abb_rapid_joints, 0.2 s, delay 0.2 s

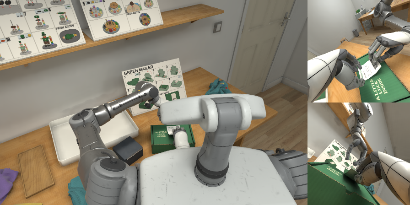R joints 36 28 -86 103 -54 -90 103, 575 -24 928, 81 -2 -58, 58 -2 81, 0, tips 18 46 134, 24 59 135, 7 59 135, -11 56 131. L joints 64 37 -58 91 94 -63 -28, 644 15 967, -8 -3 -100, -6 100 -2, 30, tips 15 -28 134, 24 -74 135, 6 -74 135, -11 -74 131. Torso joints 784. Base. Camera -211 137 1780, 78 -5 -62, -7 -100 -2
T_ROB_R: MoveAbsJ [36.4,27.6,-85.6,102.6,-53.9,-89.6,103.1], vmax, fine, tool0;
T_ROB_R: g_MoveTo 0.0;
T_ROB_R: Set_thumb [17.8,45.7,133.8];
T_ROB_R: Set_index [24.4,58.5,135.0];
T_ROB_R: Set_middle [6.7,58.6,135.0];
T_ROB_R: Set_ring [-11.4,55.8,130.9];
T_ROB_L: MoveAbsJ [63.6,36.8,-58.5,91.2,93.6,-62.5,-27.5], vmax, fine, tool0;
T_ROB_L: g_MoveTo 30.3;
T_ROB_L: Set_thumb [14.8,-27.7,133.9];
T_ROB_L: Set_index [24.3,-74.3,135.3];
T_ROB_L: Set_middle [6.2,-74.1,135.2];
T_ROB_L: Set_ring [-11.3,-74.2,131.0];
Set_torso [783.7];
Set_base [0.0,0.0,0.0];

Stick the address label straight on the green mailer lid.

T_ROB_R: MoveAbsJ [35.7,27.5,-85.4,103.3,-52.3,-89.4,102.0], vmax, fine, tool0;
T_ROB_R: Set_thumb [13.8,53.6,130.8];
T_ROB_R: Set_index [23.4,53.8,133.3];
T_ROB_R: Set_middle [6.4,56.8,133.9];
T_ROB_R: Set_ring [-11.4,55.9,131.0];
T_ROB_L: g_MoveTo 30.2;
T_ROB_L: Set_thumb [15.1,-27.6,133.9];
T_ROB_L: Set_index [24.3,-74.2,135.4];
T_ROB_L: Set_middle [6.0,-74.6,135.3];
T_ROB_L: Set_ring [-11.3,-74.8,131.1];
